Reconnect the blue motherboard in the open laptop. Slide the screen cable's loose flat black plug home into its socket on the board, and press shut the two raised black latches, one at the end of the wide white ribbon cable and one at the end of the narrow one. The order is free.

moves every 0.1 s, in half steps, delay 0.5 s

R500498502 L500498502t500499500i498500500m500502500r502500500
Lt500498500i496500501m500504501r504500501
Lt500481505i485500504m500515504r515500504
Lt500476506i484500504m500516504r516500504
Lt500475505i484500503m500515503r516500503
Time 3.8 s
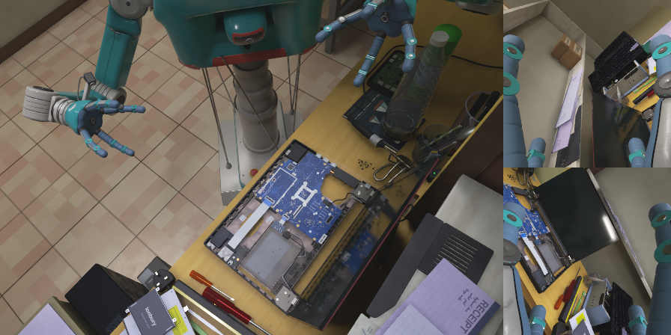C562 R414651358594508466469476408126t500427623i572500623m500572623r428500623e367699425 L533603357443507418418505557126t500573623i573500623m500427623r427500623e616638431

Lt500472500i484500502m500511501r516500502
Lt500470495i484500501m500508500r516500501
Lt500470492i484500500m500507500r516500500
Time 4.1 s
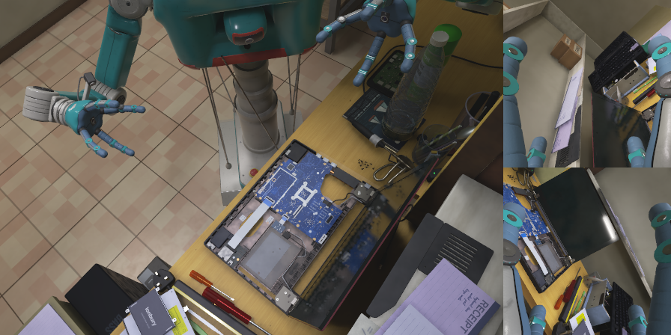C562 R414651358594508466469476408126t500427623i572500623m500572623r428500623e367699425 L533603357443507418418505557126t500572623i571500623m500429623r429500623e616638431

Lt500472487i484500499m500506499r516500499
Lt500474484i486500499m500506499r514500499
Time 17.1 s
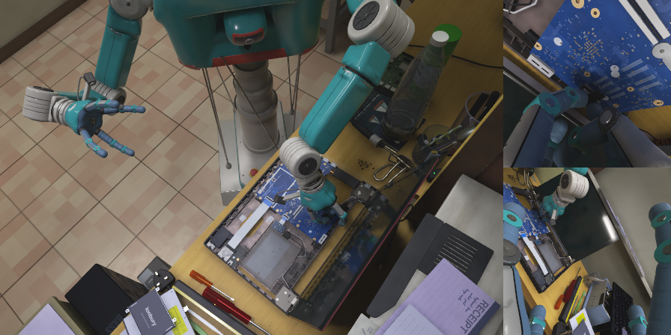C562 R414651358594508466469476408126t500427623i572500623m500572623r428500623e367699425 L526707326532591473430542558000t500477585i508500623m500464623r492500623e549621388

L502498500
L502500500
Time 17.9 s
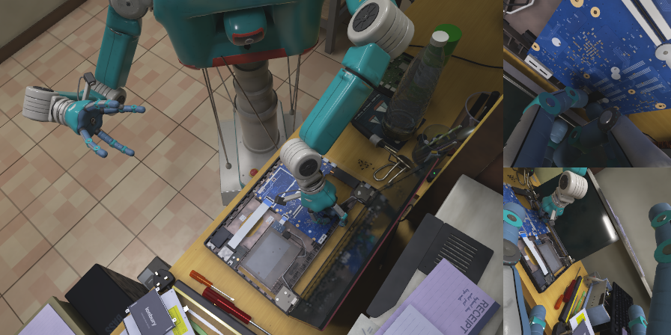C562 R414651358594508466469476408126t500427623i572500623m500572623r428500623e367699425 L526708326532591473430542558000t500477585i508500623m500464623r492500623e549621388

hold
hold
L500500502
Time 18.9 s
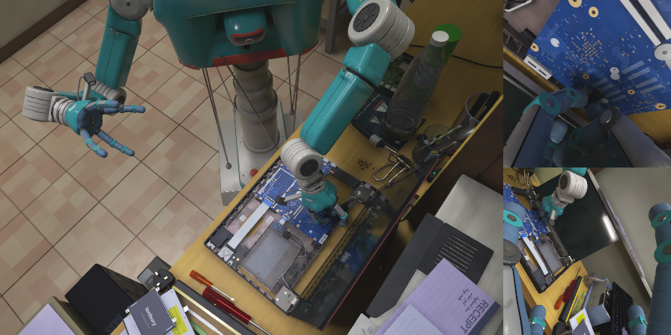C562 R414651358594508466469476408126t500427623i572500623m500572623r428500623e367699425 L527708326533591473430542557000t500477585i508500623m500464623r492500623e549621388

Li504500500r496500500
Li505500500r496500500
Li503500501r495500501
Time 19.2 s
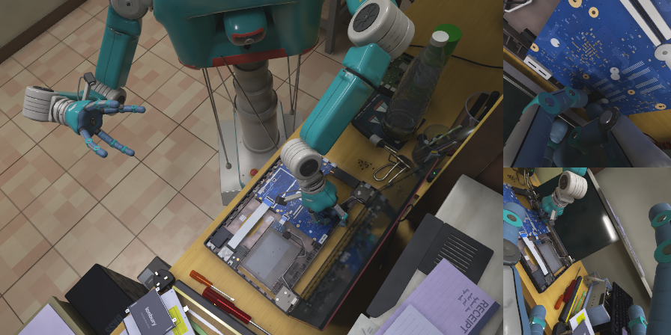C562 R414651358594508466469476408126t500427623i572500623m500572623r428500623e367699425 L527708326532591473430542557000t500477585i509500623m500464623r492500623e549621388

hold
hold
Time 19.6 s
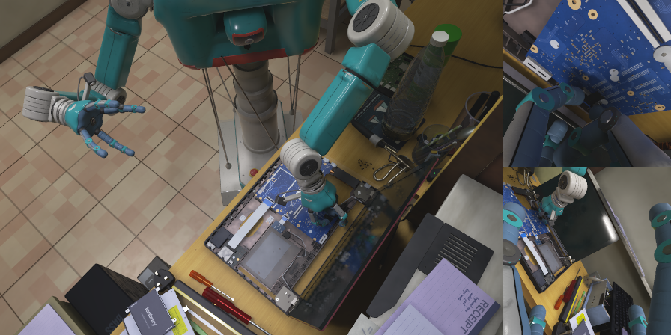C562 R414651358594508466469476408126t500427623i572500623m500572623r428500623e367699425 L526708326532591473430542558000t500477585i513500622m500464623r488500622e549622388

hold
L500488500
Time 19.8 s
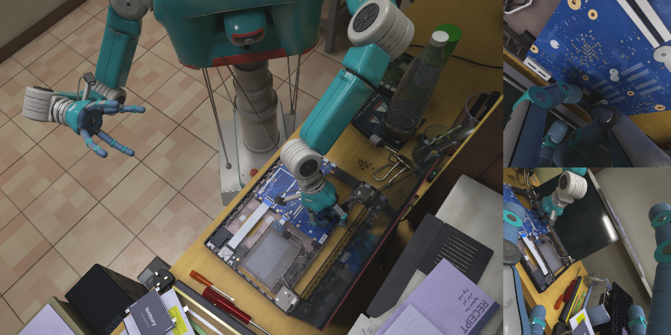C562 R414651358594508466469476408126t500427623i572500623m500572623r428500623e367699425 L526708326532591473430542558000t500477585i515500623m500464623r486500623e549622388

L498482502
L478478506502500500500
L455480512504500503500
L436486514504498503500
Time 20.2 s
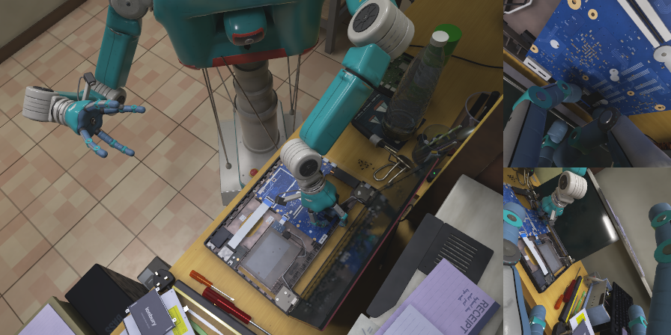C562 R414651358594508466469476408126t500427623i572500623m500572623r428500623e367699425 L526708326532591473430542558000t500477585i516500623m500464623r484500623e549622388

L430492515504498503500
L426496516503500505500
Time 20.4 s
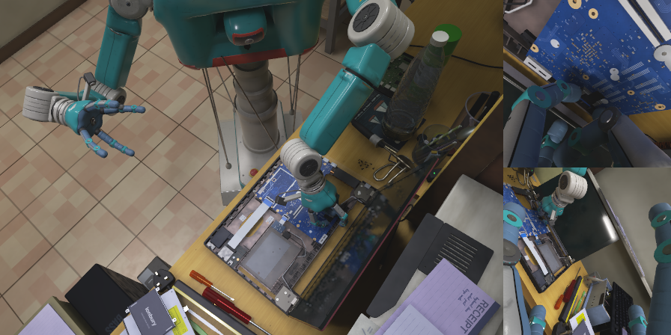C562 R414651358594508466469476408126t500427623i572500623m500572623r428500623e367699425 L526708326532591473430542558000t500477585i516500623m500464623r484500623e549621388

L426500516
L434506514502500502500
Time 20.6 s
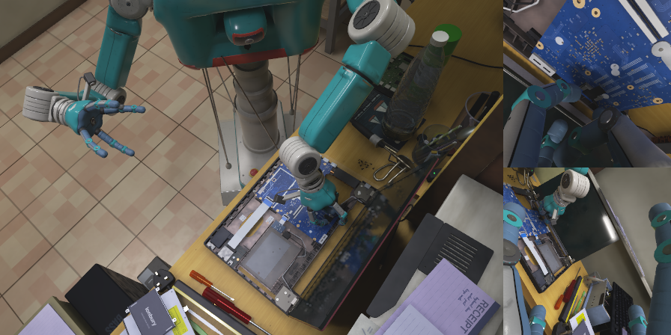C562 R414651358594508466469476408126t500427623i572500623m500572623r428500623e367699425 L525706326532591473430542558000t500477585i516500623m500464623r484500623e548620388

L447510512504500503500
L470506509
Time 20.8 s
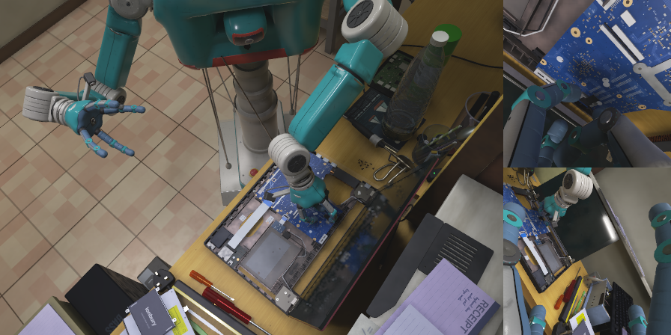C562 R414651358594508466469476408126t500427623i572500623m500572623r428500623e367699425 L518704328531592475429540558000t500477585i517500623m500464623r484500623e544620388

L491500504500500502500
hold
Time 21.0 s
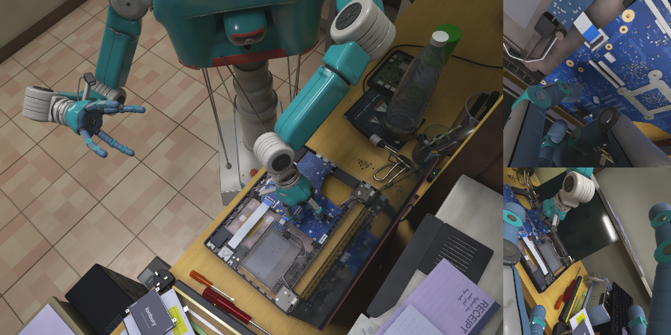C562 R414651358594508466469476408126t500427623i572500623m500572623r428500623e367699425 L512704329530592476429539558000t500477585i517500623m500464623r484500623e539621388

hold
hold
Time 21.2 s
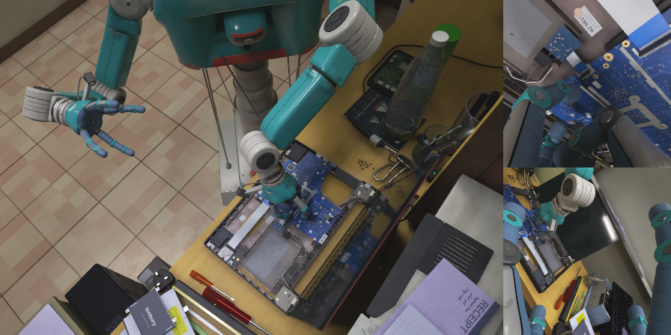C562 R414651358594508466469476408126t500427623i572500623m500572623r428500623e367699425 L502705331529593477428537559000t500477585i517500623m500464623r484500623e534624388

hold
Li506500499m500507501r494500499
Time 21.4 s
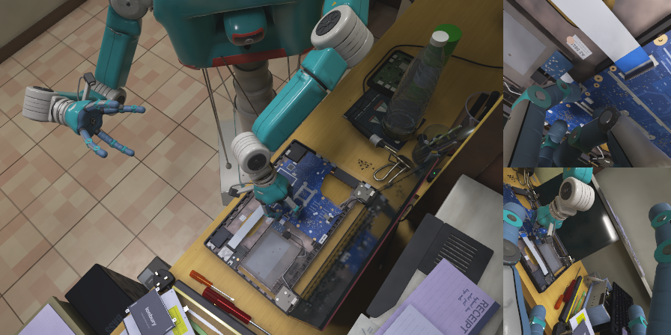C562 R414651358594508466469477408126t500427623i572500623m500572623r428500623e367699425 L498706332529593478428536559000t500477585i517500623m500464623r484500623e531625388

Li511500502m500506502r489500502
Li515500504m500506502r485500504
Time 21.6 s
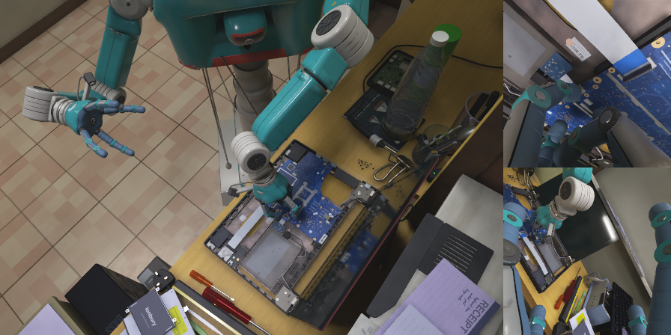C562 R414651358594508466469476408126t500427623i572500623m500572623r428500623e367699425 L498706332528593478428536559000t500477585i517500623m500464623r484500623e532625388

Li515500503m500506501r485500503
Li515500502m500508500r485500502
Li515500501m500509500r485500501
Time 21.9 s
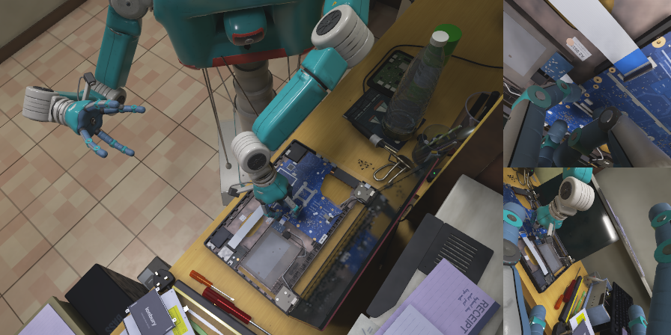C562 R414651358594508466469476408126t500427623i572500623m500572623r428500623e367699425 L498706332528593478428536559000t500477585i517500623m500464623r484500623e532625388

Li515500500m500509499r485500500
Li516500500m500510499r484500500
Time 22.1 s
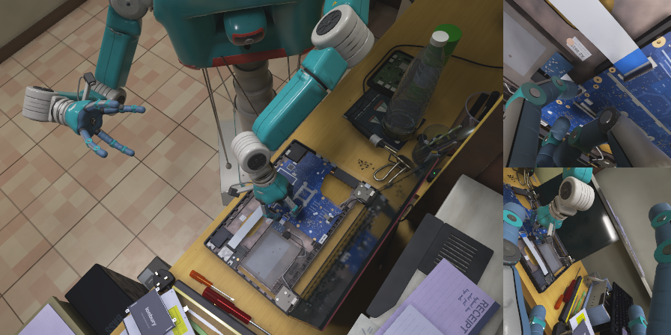C562 R414651358594508466469476408126t500427623i572500623m500572623r428500623e367699425 L498706332528593478428536559000t500477585i523500624m500468625r477500624e532625388

Li516500499m500509498r484500499
Li516500498r484500498
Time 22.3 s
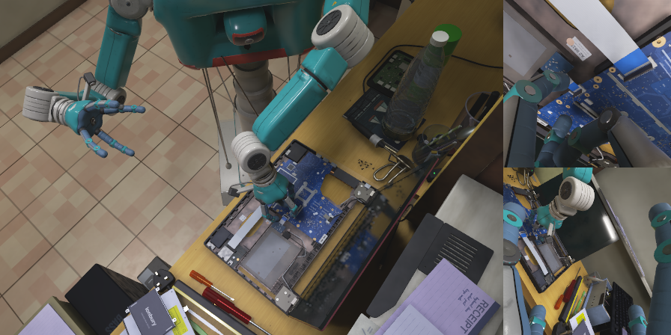C562 R414651358594508466469476408126t500427623i572500623m500572623r428500623e367699425 L498706332528593478428536559000t500477585i532500626m500471625r468500626e532625388

Li515500497m500504499r484500497
Li515500496r485500496
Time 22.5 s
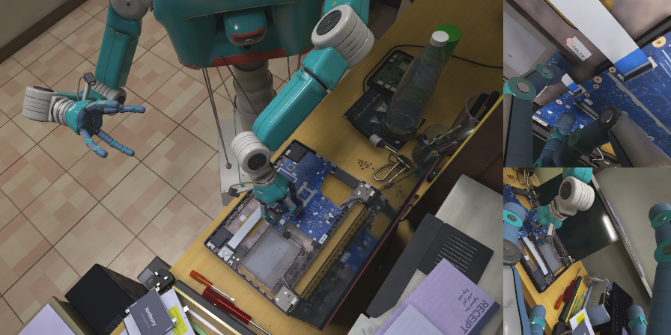C562 R414651358594508466469476408126t500427623i572500623m500572623r428500623e367699425 L498706332528593478428536559000t500477585i541500627m500476625r460500627e532625388

Li515500495r485500495
L498502502i515500494r485500494
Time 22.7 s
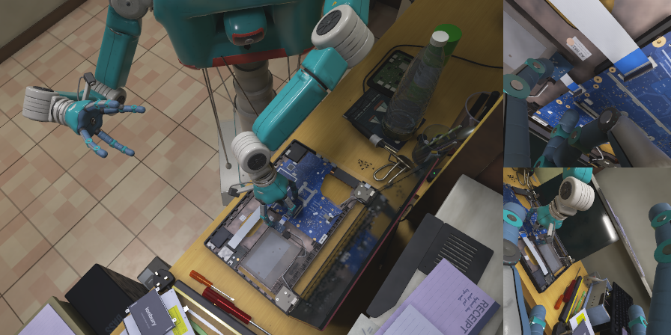C562 R414651358594508466469476408126t500427623i572500623m500572623r428500623e367699425 L498706332528593478428536559000t500477585i550500627m500481624r451500627e532625388

L498506502i515500493r485500493
L500508502i514500492r486500492
